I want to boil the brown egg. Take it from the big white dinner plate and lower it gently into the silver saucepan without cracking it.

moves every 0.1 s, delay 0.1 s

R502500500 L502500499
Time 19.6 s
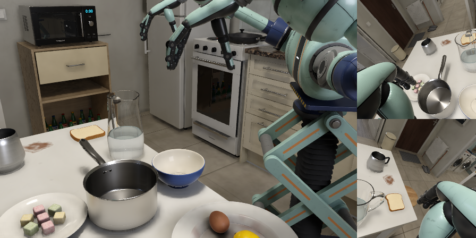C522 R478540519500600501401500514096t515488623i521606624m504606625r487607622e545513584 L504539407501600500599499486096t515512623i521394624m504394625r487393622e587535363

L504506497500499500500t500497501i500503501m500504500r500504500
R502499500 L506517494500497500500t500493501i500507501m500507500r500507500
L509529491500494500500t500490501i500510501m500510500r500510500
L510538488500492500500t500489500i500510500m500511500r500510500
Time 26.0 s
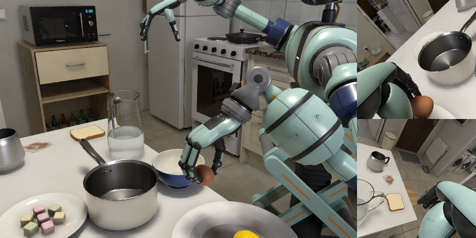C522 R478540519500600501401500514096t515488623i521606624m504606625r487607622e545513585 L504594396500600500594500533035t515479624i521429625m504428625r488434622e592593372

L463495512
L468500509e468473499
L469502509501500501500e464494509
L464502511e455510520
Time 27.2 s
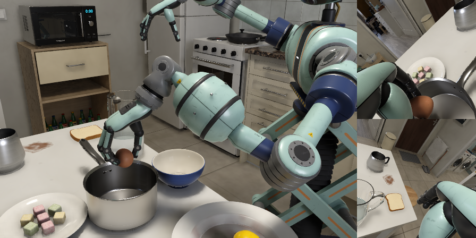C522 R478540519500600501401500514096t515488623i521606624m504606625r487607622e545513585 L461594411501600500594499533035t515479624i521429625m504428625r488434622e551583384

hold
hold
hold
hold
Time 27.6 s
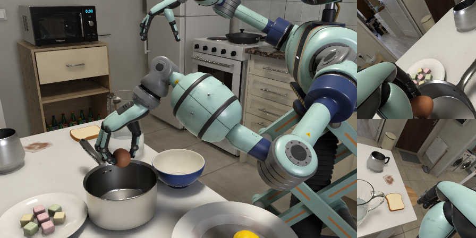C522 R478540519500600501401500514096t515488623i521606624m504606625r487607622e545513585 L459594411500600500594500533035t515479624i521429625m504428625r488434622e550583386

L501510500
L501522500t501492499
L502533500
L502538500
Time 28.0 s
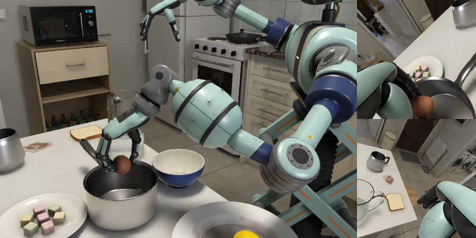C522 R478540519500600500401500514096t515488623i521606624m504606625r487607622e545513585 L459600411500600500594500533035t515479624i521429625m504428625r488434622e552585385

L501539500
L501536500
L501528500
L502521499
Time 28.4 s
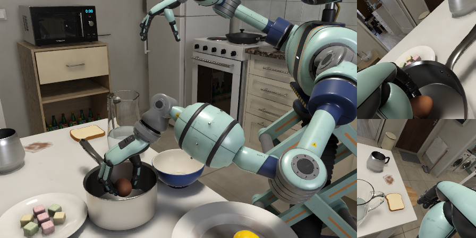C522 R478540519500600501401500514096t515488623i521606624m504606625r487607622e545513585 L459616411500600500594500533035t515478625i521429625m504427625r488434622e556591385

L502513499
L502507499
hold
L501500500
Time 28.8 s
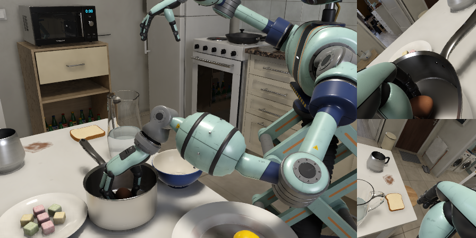C522 R478540519500600501401500514096t515488623i521606624m504606625r487607622e545513585 L459621411500600500594500533035t515478625i521429625m504427625r488434622e558593385

hold
hold
hold
L502500500
L502502500
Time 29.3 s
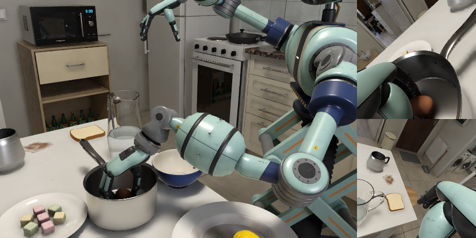C522 R478540519500600501401500514096t515488623i521606624m504606625r487607622e545513585 L459622411500600500594500533035t515478625i521429625m504427625r488434622e558593386

L502503499
L502503499
L501502499
L501502500
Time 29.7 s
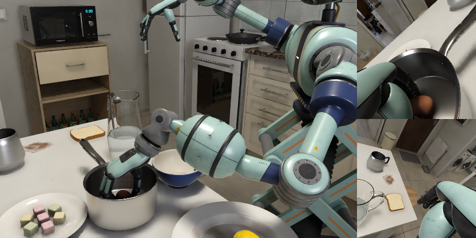C522 R478540519500600501401500514096t515488623i521606624m504606625r487607622e545513585 L459623411500600500594500533035t515478625i521429625m504427625r488434622e558594386

L502502500
L502503500
L502499500
hold
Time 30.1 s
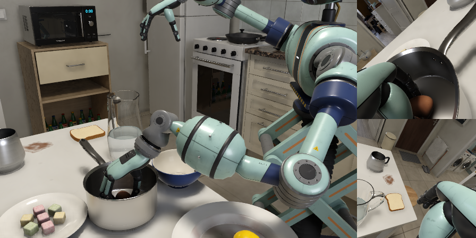C522 R478540519500600500401500514096t515488623i521606624m504606625r487607622e545513585 L459624411500600500594500533035t515478625i521429625m504428625r488434622e559594386

hold
hold
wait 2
Lt500493499
Lt500497500i500502500m500502500
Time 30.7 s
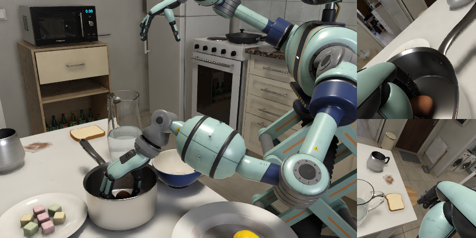C522 R478540519500600501401500514096t515488623i521606624m504606625r487607622e545513585 L459624411500600500594500533035t515478625i521429625m504427625r488434622e559594386

Lt500501500i500499500m500499500
Lr500499500
Li500499500m500499500
Lt500501500i500499500m500499500r500498500
Lt500502500i500498500m500498500r500498500
Lt500505500i500496500m500495500r500495500
Lt500504500m500497500r500494500
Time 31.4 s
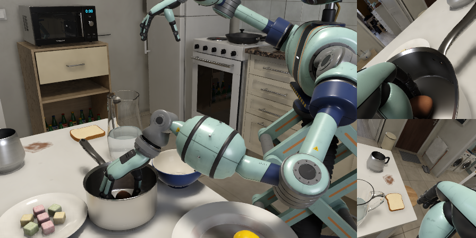C522 R478540519500600501401500514096t515488623i521606624m504606625r487607622e545513585 L459624411500600500594500533040t515481625i521427625m504425626r488432622e559594386

Lt500502500i500497500r500491500
Lt500499500i499500500m500502500r500495500
L501494499t500502500i500497500m500498500r500494500
L501486499t500506500i500494500m500494500r500493500
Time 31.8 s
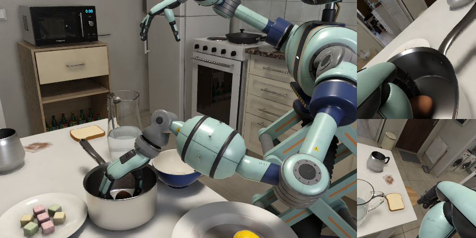C522 R478540519500600501401500514096t515488623i521606624m504606625r487607622e545513585 L459624411500600500594500533045t515484625i521423625m504423626r488424622e559594386

L502474500t500509500i500490500m500490500r500490500
L502463500t500510500i500490500m500490500r500490500
L502454499r500493500
L502447499
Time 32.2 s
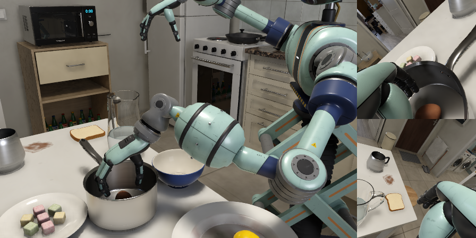C522 R478540519500600501401500514096t515488623i521606624m504606625r487607622e545513585 L459614411500600500594500533063t515492625i521414625m504414626r488414622e556591385

L506445500
L511445502
L518452504
L525459506
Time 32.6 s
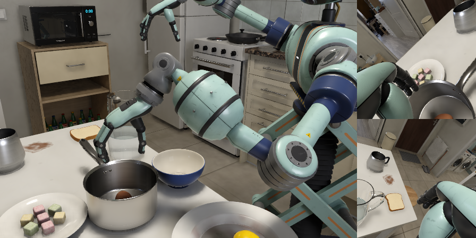C522 R478540519500600501401500514096t515488623i521606624m504606625r487607622e545513585 L462589412500600500594500533070t515496625i521411625m504411626r488410622e550583386

L526471506
L521482505e498491498
L514491503e499491497
L507497501e496495501
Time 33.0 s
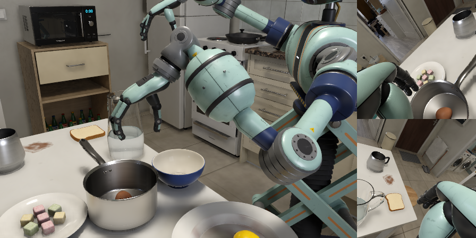C522 R478540519500600501401500514096t515488623i521606624m504606625r487607622e545513585 L471578414500600500594501533070t515496625i521411625m504411626r488410622e550578383

Le494502505
hold
R502499500
hold
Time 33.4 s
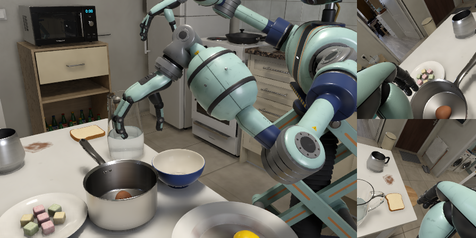C522 R478540519500600500401500514096t515488623i521606624m504606625r487607622e545513585 L471578414500600500594500533070t515496625i521411625m504411626r488410622e551577382

hold
hold
hold
hold
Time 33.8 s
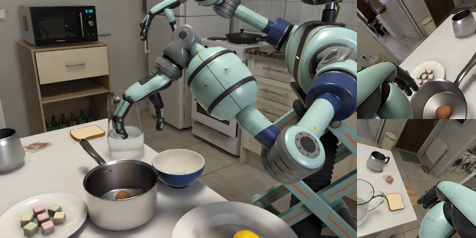C522 R478540519500600501401500514096t515488623i521606624m504606625r487607622e545513585 L472578414500600500594500533070t515496625i521411625m504411626r488410622e551577382

hold
hold
hold
hold
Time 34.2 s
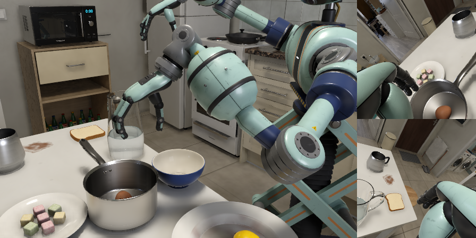C522 R478540519500600501401500514096t515488623i521606624m504606625r487607622e545513585 L471578414500600500594500533070t515496625i521411625m504411626r488410622e551577382

done
